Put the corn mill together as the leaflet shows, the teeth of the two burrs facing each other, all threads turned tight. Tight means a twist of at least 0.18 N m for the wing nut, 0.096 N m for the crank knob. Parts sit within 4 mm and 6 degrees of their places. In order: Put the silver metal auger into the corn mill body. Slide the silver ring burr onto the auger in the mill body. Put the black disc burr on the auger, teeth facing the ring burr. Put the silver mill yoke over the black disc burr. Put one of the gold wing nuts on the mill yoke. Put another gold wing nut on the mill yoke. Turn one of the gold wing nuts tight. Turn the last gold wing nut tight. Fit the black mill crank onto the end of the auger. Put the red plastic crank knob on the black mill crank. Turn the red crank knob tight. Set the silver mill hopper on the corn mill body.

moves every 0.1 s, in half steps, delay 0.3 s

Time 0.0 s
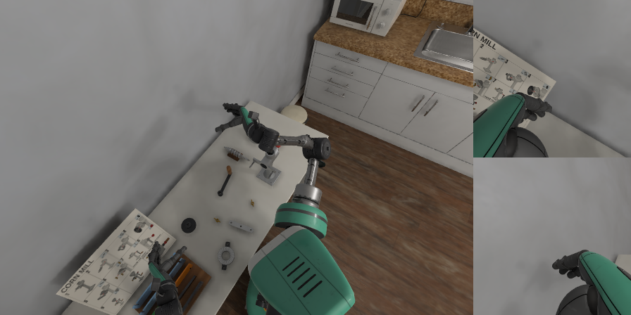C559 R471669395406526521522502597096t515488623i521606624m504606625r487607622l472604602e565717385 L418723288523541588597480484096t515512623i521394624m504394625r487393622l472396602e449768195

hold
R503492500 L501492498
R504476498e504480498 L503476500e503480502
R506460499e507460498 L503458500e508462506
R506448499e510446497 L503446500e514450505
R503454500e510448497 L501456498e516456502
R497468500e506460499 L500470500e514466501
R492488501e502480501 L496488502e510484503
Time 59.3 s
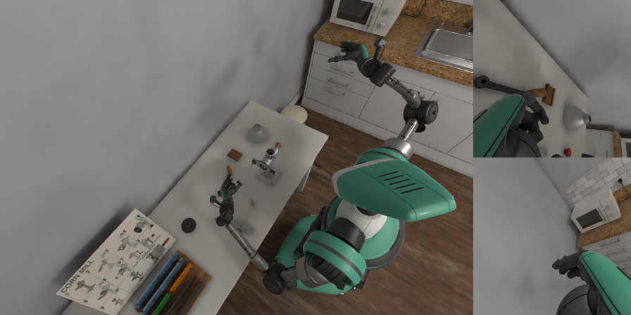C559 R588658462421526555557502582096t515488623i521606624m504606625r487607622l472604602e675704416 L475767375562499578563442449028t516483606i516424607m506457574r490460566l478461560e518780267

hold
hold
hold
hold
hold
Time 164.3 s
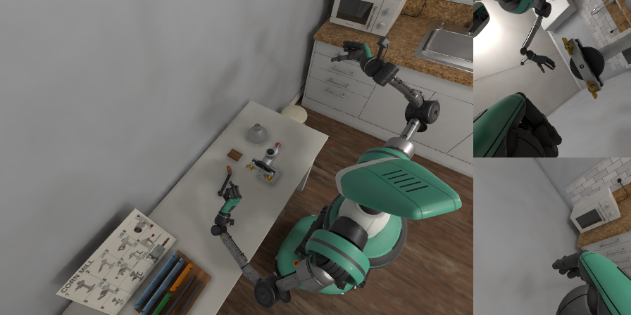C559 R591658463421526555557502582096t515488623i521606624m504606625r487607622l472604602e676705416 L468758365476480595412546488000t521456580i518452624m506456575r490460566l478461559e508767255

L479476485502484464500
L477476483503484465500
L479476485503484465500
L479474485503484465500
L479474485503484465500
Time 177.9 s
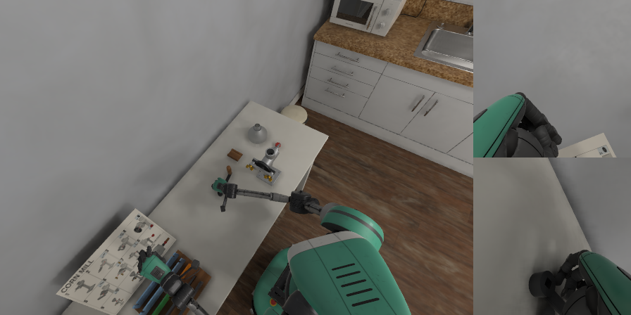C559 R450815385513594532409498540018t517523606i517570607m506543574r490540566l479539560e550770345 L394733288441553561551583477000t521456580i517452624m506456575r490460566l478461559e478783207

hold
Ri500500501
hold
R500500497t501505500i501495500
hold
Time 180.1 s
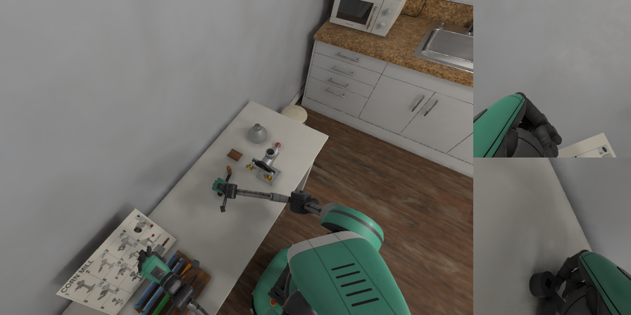C559 R450815385513594532408499540005t518532607i518560608m506543569r490540561l479539555e550770345 L394733288441553561551583477000t521456580i517452624m506456575r490460566l478461559e479783207

R502502501500500500500
hold
Rm500501498r499501499l500501499
R500504500
hold
Rm500501499r500501499l500501499
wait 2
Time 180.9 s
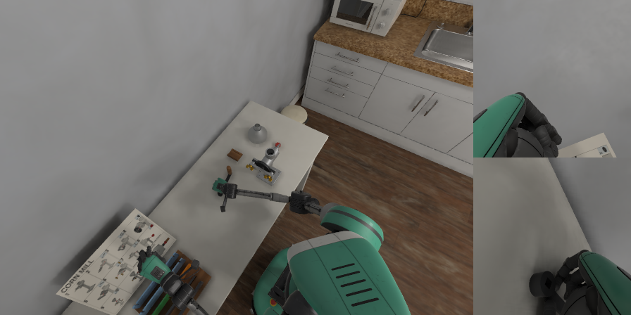C559 R450815385513594532408499540006t518532607i518560608m506544563r490541557l479541551e550770345 L394733288441553561551583477000t521456580i517452624m506456575r490460566l478461559e478783207

R502482504489500504500
R504460505478500509500
R503442510472500511500
R503440510470500513500
R503438512468500513500
R506440515468500513500
R509442519465500514500
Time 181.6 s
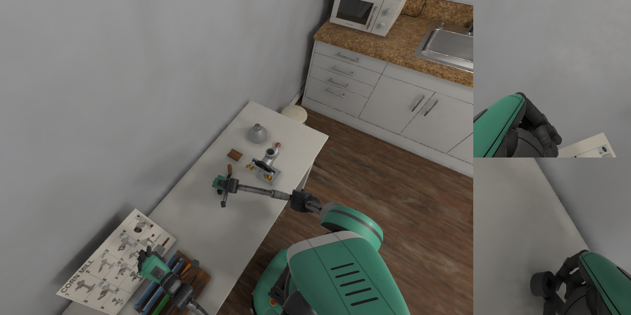C559 R450811385509597523408499540006t518532607i518560608m506545562r490542556l478542551e551770347 L394733288441553561551583477000t521456580i517452624m506456575r490460566l478461559e478783207

R510446520465500514500
R512448534465502514500
R511462533465500514500
R511466533465500514500
R500500500500500500500
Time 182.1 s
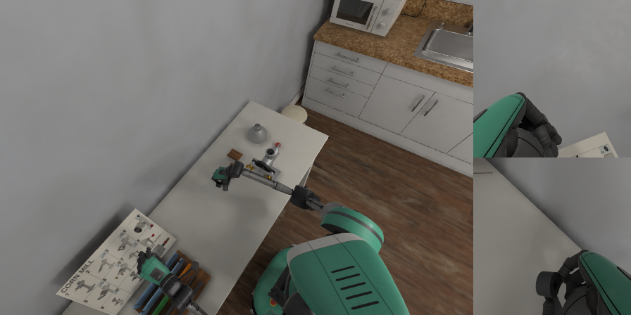C559 R451796385496600495408499540006t519532607i518560608m506545562r490542556l478542551e552766351 L394733287441553561551583478000t521456580i517452624m506456575r490460566l478461559e478783207

hold
R498500499
hold
hold
R503486512
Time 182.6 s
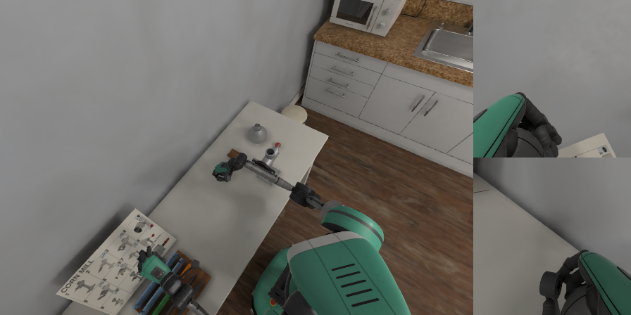C559 R452791389490598482408498540006t519532607i518560608m506545562r490542556l478542551e552765353 L394733288441553561551583477000t521456580i517452624m506456575r490460566l478461559e478783207

R506470522
R509452529
R509446524
R509440522501500498500t499519489i504481487r500501500
R509438519
R508440516498500499500
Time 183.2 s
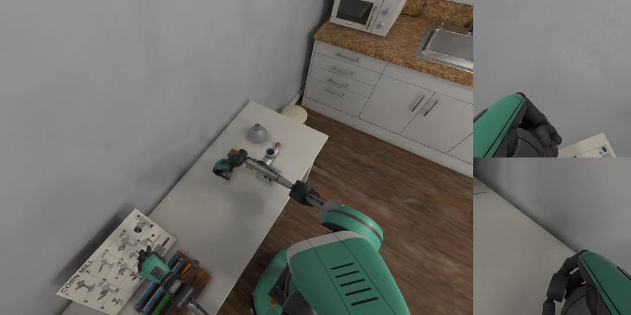C559 R453786392490598481408499540006t519532607i518560608m506545562r490542556l478542551e552762354 L394733289441553561551583477000t521456580i517452624m506456575r490460566l478461559e478783207

R506440515493500502500
R504448511485500506500
R502452507476500509500
R500458503469500512500
R500460503468500513500
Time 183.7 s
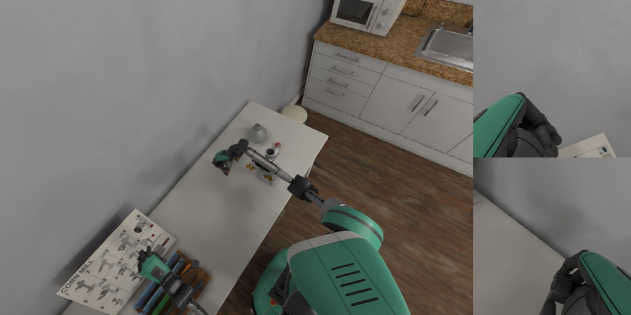C559 R455772397490597480408499540006t518532607i518560609m506545562r490543556l478542551e550756358 L394733288441553561551583477000t521456580i517452624m506456575r490460566l478461559e478783207

R502460501470500513500
R502462501472500511500
R500474500481500509500
hold
hold
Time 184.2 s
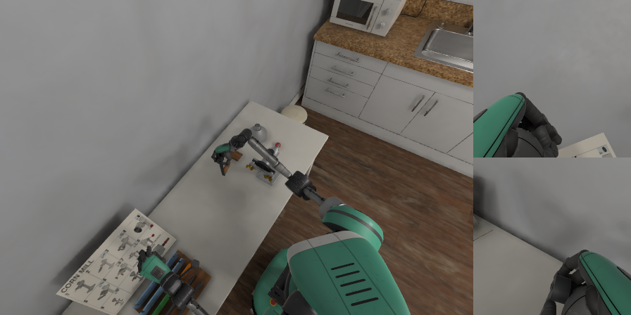C559 R455761397480588457408499540006t517532607i518560609m506545562r490543556l478542551e548750360 L394733288441553561551583477000t521456580i517452624m506456575r490460566l478461559e478783207

hold
R504480501504502498500
R509460502505504496500
R513436500508504496500
R514426495508504496500
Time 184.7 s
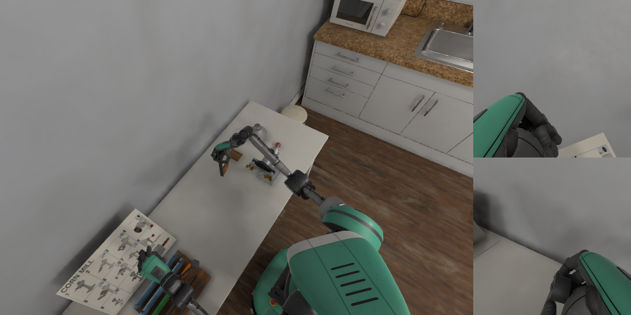C559 R455758397477583450408499540006t517532607i518560609m506545562r490543556l478542551e547749360 L394733288441553561551583477000t521456580i517452624m506456575r490460566l478461559e478783207

R515420486500500500500
R515426479492494504500
R510452483492494504500
hold
hold
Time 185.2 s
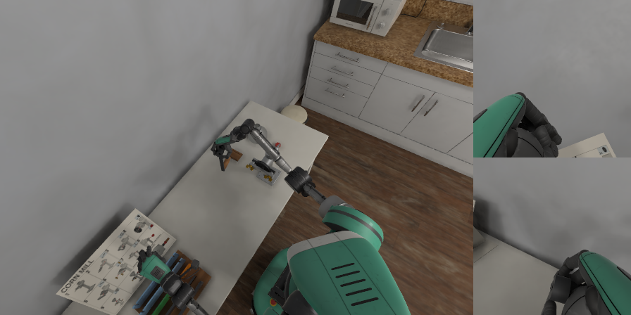C559 R458744396478586454410499543006t517532607i518560609m506545562r490543556l478542551e547745362 L394733288441553561551583477000t521456580i517452624m506456575r490460566l478461559e478783207

hold
B500498500
B500493500
B500485501
R505498504499500502500 B500476502
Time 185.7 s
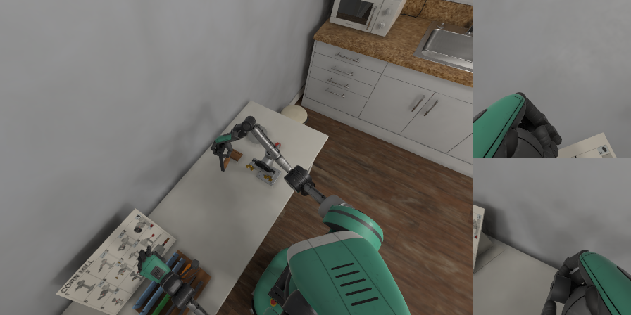C559 R459738394477584450408499540006t517532607i518560609m506545562r490543556l478542551e546743362 L394733288441553561551583477000t521456580i517452624m506456575r490460566l478461559e478783207

B501467502
B501460502
B501453503
B501447503
B502442504
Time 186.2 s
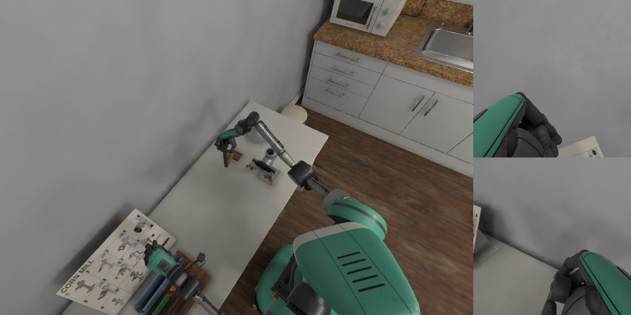C559 R464738401477583450408499540006t517532607i518560609m506545562r490543556l478542551e551743369 L400733296441553561551583478000t521456580i517452624m506456575r490460566l478461559e484783214

B502438504
B502435504
B501433504
R502498501 B501433504
B501433504
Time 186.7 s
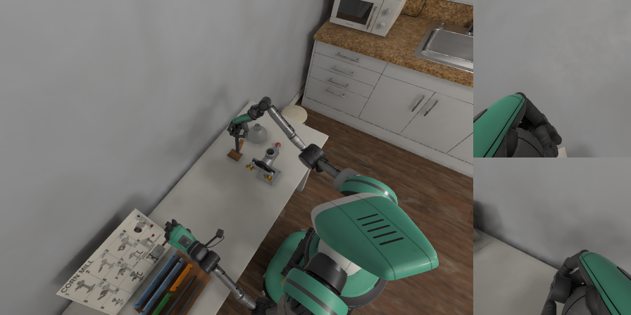C559 R480738423478583449408499539006t517532607i518560609m506545562r490543556l478542551e566743391 L416733317440553560551583478000t521456580i517452624m506456575r490460566l478461559e501783235

B502434504
B502436504
B502440504
Rt502518489 B501444503
B501450503
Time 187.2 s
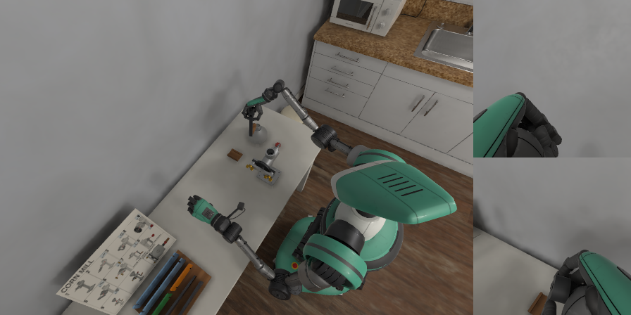C559 R498738449478583449407499537006t517532607i518560609m506545562r490543556l478542551e584743418 L436733342439553560551583479000t521456580i517452624m506456575r490460566l478461559e521783261

B501457503
B501464502
B501472502
B500480501
B500489501
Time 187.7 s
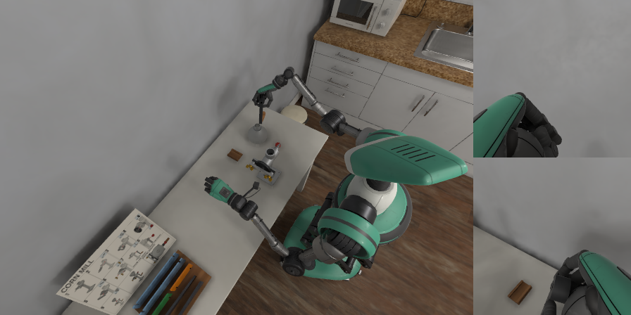C559 R511738469479583448407499536006t517532607i518560609m506545562r490543556l478542551e599743440 L451733361439553559552583479000t521456580i517452624m506456575r490460566l478461559e537783282

hold
hold
hold
hold
hold
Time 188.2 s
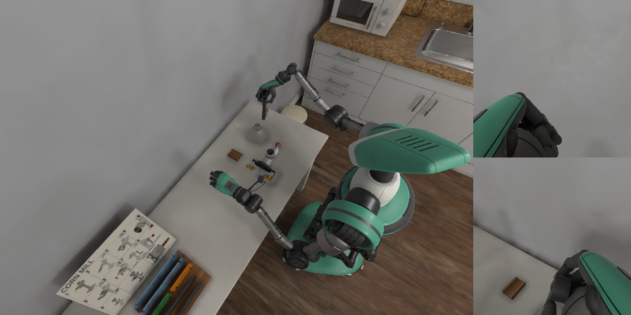C559 R515738475479583448407499536006t517532607i518560609m506545562r490543556l478542551e603743447 L455733367438553559552583479000t521456580i517452624m506456575r490460566l478461559e543783289

hold
hold
hold
hold
hold
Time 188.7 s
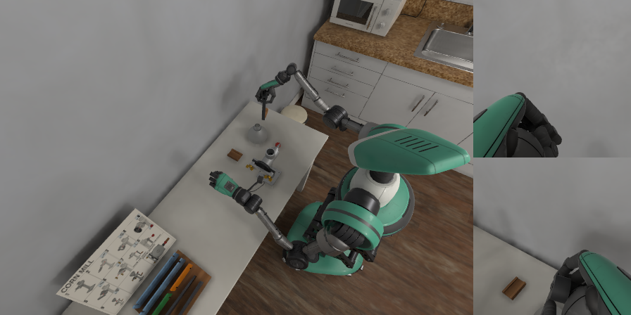C559 R515738474479583448407499536006t517532607i518560609m506545562r490543556l478542551e603743447 L455733366439553559552583479000t521456580i517452624m506456575r490460566l478461559e543783289

R511510486501502498500
R520522470502506497500
R532540454504508495500
R539546447504510495500
R545556439503510492500
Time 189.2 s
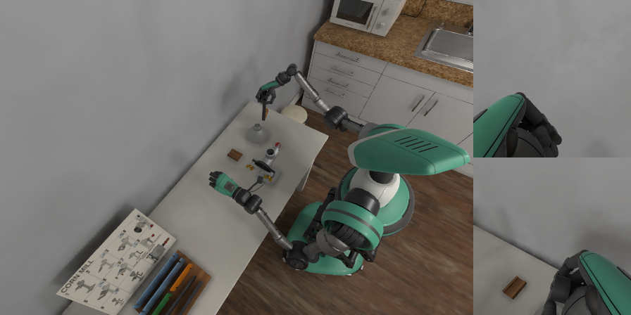C559 R516739473479584449407499537006t517532607i518560609m506545562r490543556l478542551e604744447 L454733366439553559552583479000t521456580i517452624m506456575r490460566l478461559e543783289

R548558438503510492500
R548560438503510492500
R547560440503512492500
R548560438503512492500
R546560437503512492500
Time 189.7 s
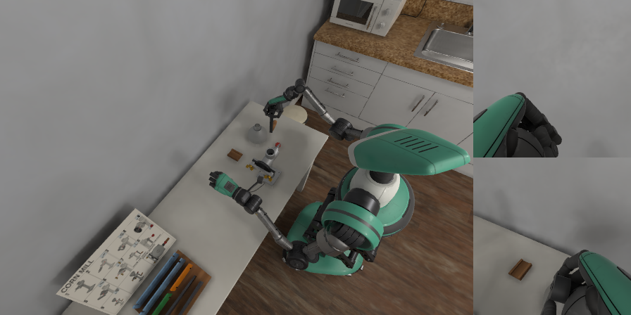C559 R525753459479586454411503545006t517532607i518560609m506545562r490543556l478542551e615763442 L454733366439553559552583479000t521456580i517452624m506456575r490460566l478461559e543783289

R542558434503512492500
R534554428504512491500
R518546421506516489500
R501536421507516488500
R495520446506512492500
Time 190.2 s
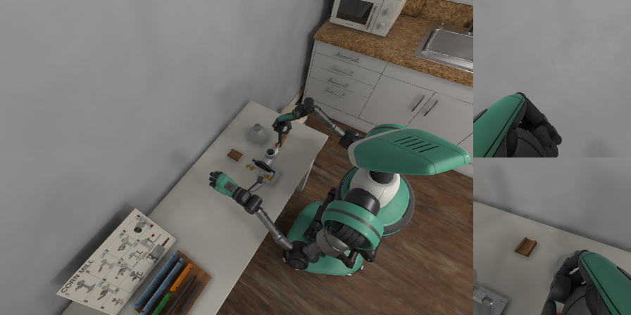C559 R536768443479589459417506555006t517532607i518560609m506545562r490543556l478542551e629777434 L455733366439553559552583479000t521456580i517452624m506456575r490460566l478461559e543783289

hold
hold
Rt502518490i504480486
hold
hold
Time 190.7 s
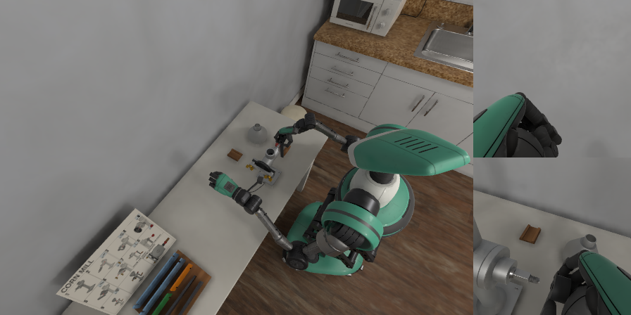C559 R536775430481591464423509564006t517532607i518560609m506545562r490543556l478542551e632782428 L454733366439553559552583480000t521456580i517452624m506456575r490460566l478461559e543783289

R497492490503500502500
R495488484507500508500
R496490485
hold
hold
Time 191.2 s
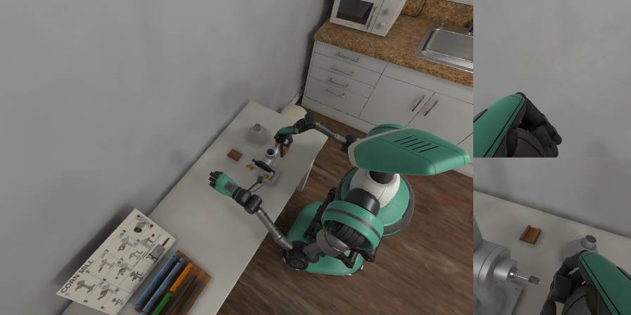C559 R536774429480592465423507563006t517532607i519560609m506545562r490543556l478542551e632782428 L454733366439553559552583479000t521456580i517452624m506456575r490460566l478461559e543783289

hold
R498496499502502501500
R495496494503502502500
R493496490505502504500
R493498490505500504500
R494498491505500504500
R494498491
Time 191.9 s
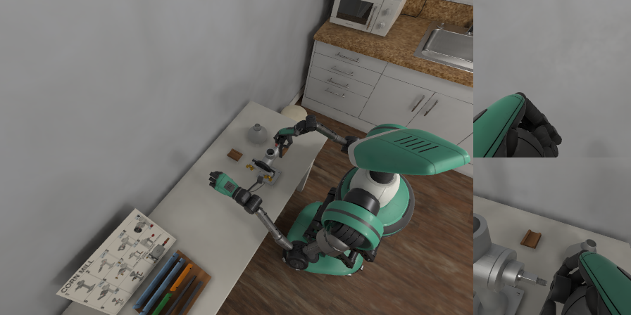C559 R535774428477592468423503564006t517532607i519560609m506545562r490543556l478542551e632782427 L455733366439553559552583479000t521456580i517452624m506456575r490460566l478461559e543783289

R494496488
R493496490
R493498490
R493498490
R494498488
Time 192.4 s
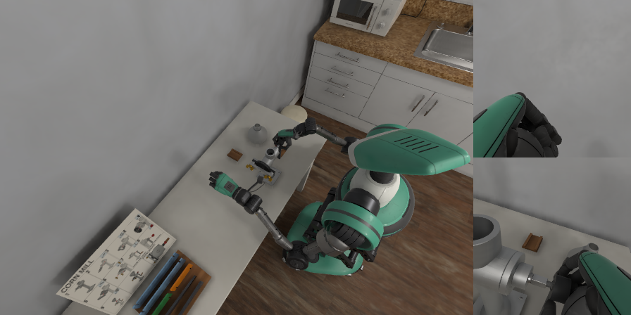C559 R533774425475592470423500564006t517532607i519560609m506545562r490543556l478542551e631783426 L455733366439553559552583479000t521456580i517452624m506456575r490460566l478461559e543783289

R496498489
R494496488
R493496490
R493496490
R494496488
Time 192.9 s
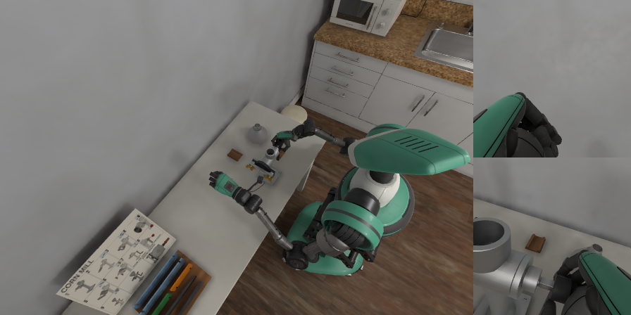C559 R531774423475592470423500564006t518532607i519560609m506545562r490543556l478542551e629783425 L455733366439553559552583479000t521456580i517452624m506456575r490460566l478461559e543783289

R494496485
R501498498
hold
hold
hold
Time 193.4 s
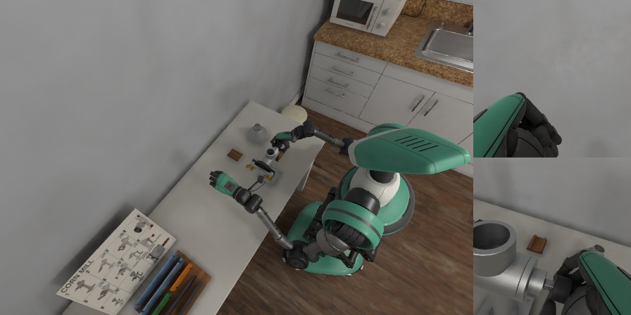C559 R530774422474592470424500565006t518532607i519560609m506546562r490543556l478542551e628783425 L455733367439553559552583479000t521456580i517452624m506456575r490460566l478461559e543783289

hold
R500496497
R499496494
R497496490501500498500
R495496486
